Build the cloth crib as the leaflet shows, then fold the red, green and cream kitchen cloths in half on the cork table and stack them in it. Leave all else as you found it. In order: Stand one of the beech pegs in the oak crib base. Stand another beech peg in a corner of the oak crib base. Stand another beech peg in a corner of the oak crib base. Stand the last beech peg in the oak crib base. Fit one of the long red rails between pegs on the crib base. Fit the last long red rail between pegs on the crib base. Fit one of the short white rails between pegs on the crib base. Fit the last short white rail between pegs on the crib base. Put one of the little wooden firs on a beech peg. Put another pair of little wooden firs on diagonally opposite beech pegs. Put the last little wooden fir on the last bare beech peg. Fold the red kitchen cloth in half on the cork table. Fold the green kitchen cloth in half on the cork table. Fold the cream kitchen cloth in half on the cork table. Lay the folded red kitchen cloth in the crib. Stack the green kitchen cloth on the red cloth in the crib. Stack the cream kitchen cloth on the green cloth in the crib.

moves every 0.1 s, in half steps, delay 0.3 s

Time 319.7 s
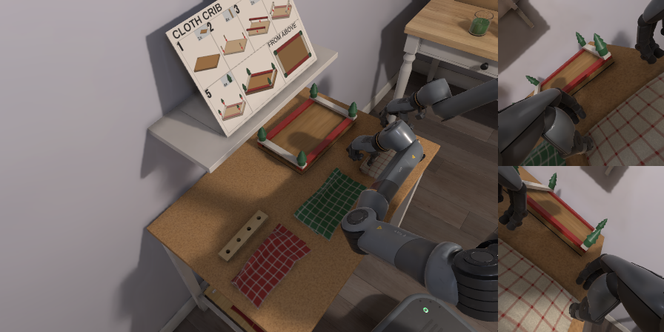C550 R613755490502600498424503565035t516521624i526573624m506573624r487541566e698656441 L578754453503600498572496431035t517479624i526427625m506427625r487459567e552704355

R500514500 L500514500
R500510502 L502512500
R500506500 L502508500
R500504498
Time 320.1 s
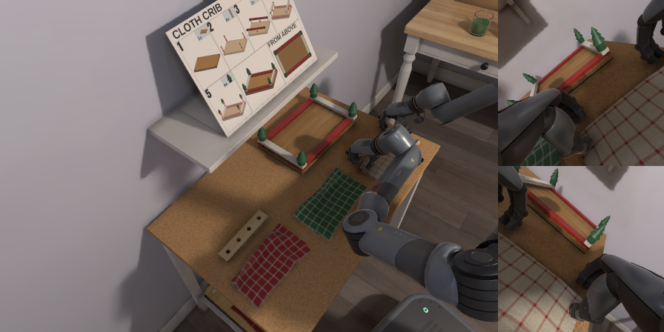C550 R613759490503600498424503565035t516521624i526573624m506573624r487541566e697659441 L578758453503600498572496431035t517479624i526427625m506427625r487459567e553705355

R500504500 L500508500
hold
R500504500t501499500 L502508500498500500500i500499500
Lm500499500
hold
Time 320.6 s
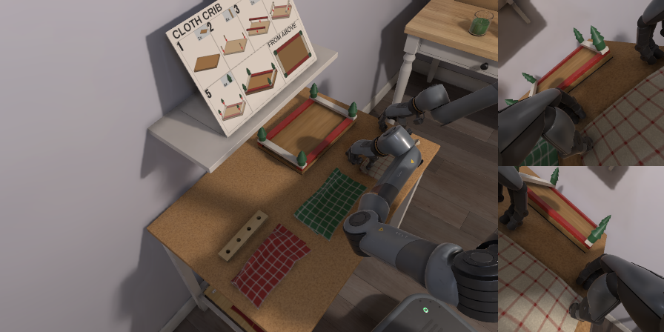C550 R613760490502600498424503565036t516521624i526573624m506573624r487541566e697660442 L578759453503600499572497431035t517479624i526428625m506427625r487459567e553706355

Li500499500
Lt500501500
Rt501502500i500498500m500497500 Lt500497500i500502500m500502500
Rt501504500i500496500m500495500 L500506500t500494500i500504500m500505500
hold
Rt501504500i500496500m500495500 Lt500494500i500505500m500505500
Rt500505500i500496500m500495500 Lt500495500i500505500m500505500
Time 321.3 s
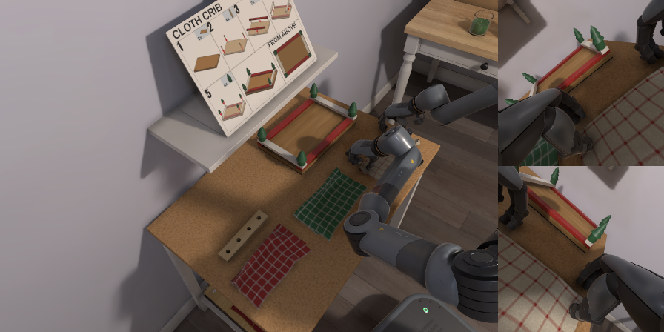C550 R613760490503600498424503565035t516521623i526572624m506573624r487541566e697660442 L578759453502600498572497431035t517479624i526427624m506427624r487459567e554706355

Ri500496500m500495500 Lt500495500i499505500m500505500
Rt500505500i500496500m500495500 L500508498t500494500i499506500m500505500
Rt501506500i500496500m500495500 Lt500494499i499507499m500505500
Rt501506500i500496500m500495500 Lt500493499i499507499m500505500
